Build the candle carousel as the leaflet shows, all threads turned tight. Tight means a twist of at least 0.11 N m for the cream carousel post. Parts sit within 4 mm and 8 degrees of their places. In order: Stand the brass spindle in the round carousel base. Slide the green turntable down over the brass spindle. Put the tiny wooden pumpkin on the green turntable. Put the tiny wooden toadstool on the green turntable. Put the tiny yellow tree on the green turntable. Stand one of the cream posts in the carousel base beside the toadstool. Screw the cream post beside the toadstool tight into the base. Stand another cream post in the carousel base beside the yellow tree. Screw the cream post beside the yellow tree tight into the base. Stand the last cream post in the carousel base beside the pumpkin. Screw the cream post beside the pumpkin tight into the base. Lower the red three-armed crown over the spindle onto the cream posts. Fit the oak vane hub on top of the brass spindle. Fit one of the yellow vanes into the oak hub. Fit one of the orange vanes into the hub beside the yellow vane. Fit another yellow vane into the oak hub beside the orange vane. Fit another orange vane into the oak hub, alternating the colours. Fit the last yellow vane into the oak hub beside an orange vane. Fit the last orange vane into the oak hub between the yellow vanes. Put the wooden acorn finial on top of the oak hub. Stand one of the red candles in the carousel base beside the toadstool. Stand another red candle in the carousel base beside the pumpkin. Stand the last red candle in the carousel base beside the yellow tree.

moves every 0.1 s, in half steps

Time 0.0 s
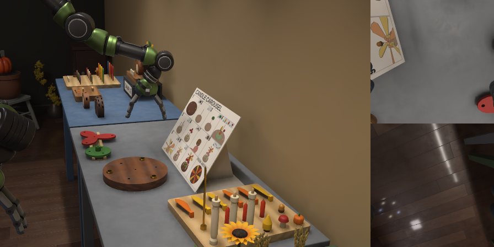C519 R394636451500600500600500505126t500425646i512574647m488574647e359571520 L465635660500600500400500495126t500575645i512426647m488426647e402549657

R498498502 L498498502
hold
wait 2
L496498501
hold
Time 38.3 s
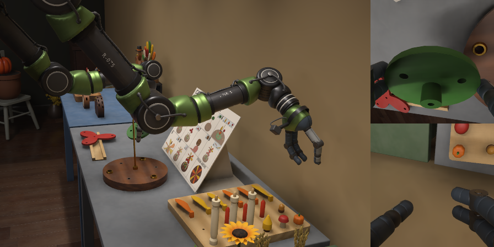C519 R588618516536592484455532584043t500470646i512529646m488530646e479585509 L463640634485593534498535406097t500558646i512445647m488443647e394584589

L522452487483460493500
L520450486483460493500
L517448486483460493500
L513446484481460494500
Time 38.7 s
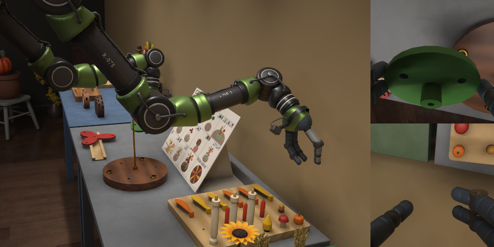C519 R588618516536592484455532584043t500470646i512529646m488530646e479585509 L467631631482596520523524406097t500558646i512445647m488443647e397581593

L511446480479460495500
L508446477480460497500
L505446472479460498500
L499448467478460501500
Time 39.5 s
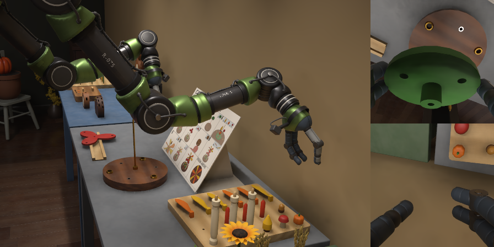C519 R588618516536592484455532584043t500470646i512529646m488530646e479585509 L467614618480597485566502425097t500558646i512445647m488443647e396581595

L472468436478462511500
L466482431478464513500
L463496430479468515500
L469516441484476511500
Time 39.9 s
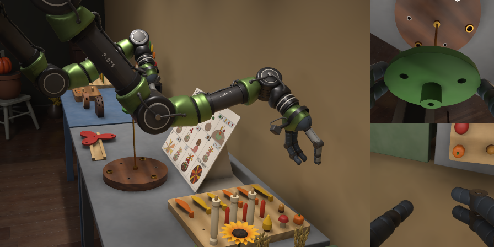C519 R588618516536592484455532584043t500470646i512529646m488530646e479585509 L462611605478592468581499441097t500558646i512445647m488443647e390586591

L476528458490484510500
L486524476
L493512490497496502500
hold
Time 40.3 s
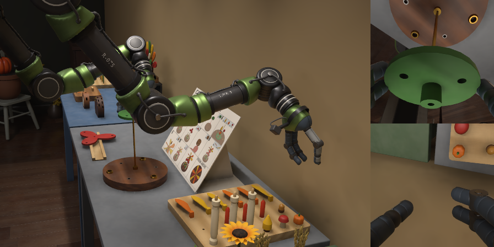C519 R588618516536592484455532584043t500470646i512529646m488530646e479585509 L460615601476590464584500446097t500558646i512445647m488443647e386589588

hold
hold
hold
hold
L496498501
R496496501
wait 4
L497502502
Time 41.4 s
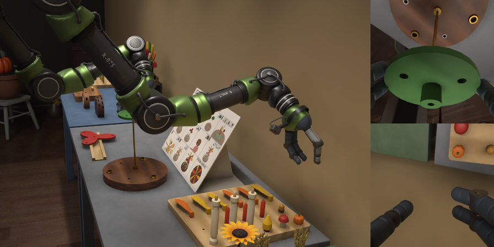C519 R588618516536592484455532584043t500470646i512529646m488530646e479585509 L459615601477590463584500446097t500558646i512445647m488443647e386589588

L497506502
L497510502
L497512502
L496512501
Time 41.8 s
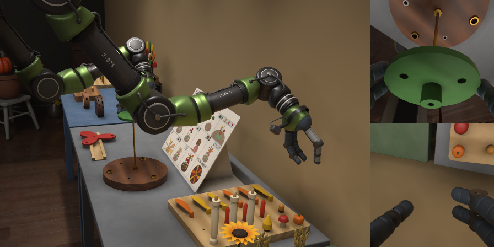C519 R588618516536592484455532584043t500470646i512529646m488530646e479585509 L459616602477590463584500446097t500558646i512445647m488443647e386589588

L497512500
L497512500
L497512500
L497512500
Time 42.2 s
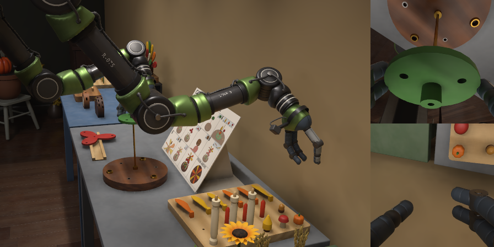C519 R588618516536592484455532584043t500470646i512529646m488530646e479585509 L459619602477590463584500446097t500558646i512445647m488443647e386590588

L500510500
L502510499
L503510500
L502512499
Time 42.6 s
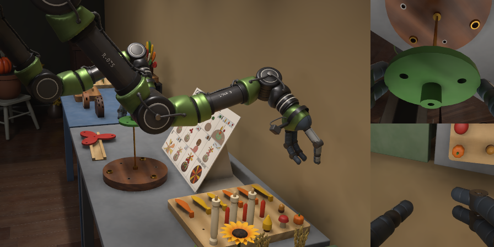C519 R588618516536592484455532584043t500470646i512529646m488530646e479585509 L460621602477590463584500446097t500558646i512445647m488443647e386590588

L502510499
L502510499
L502510499
hold
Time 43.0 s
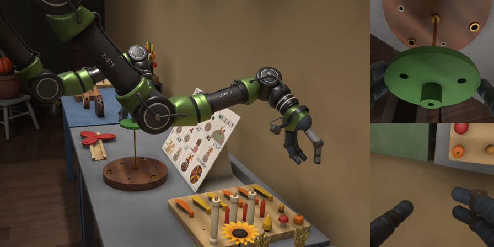C519 R588618516536592484455532584043t500470646i512529646m488530646e479585509 L461623602476590463584500446097t500558646i512445647m488443647e386590588

hold
hold
L498516501
L498536501
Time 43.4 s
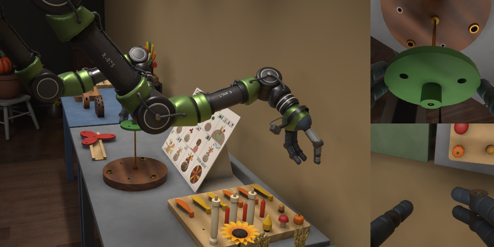C519 R588618516536592484455532584043t500470646i512529646m488530646e479585509 L461625602477590463584500446097t500558646i512445647m488443647e386590588

L497558500
L497572500
L497582500
L496586501
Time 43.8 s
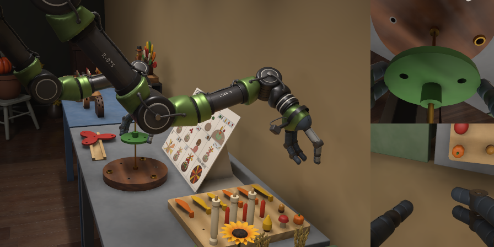C519 R588618516536592484455532584043t500470646i512529646m488530646e479585509 L461639602476590463584500446097t500558646i512445647m488443647e385590587

L496588501
L497586500502500499500
L497574500
L497562500
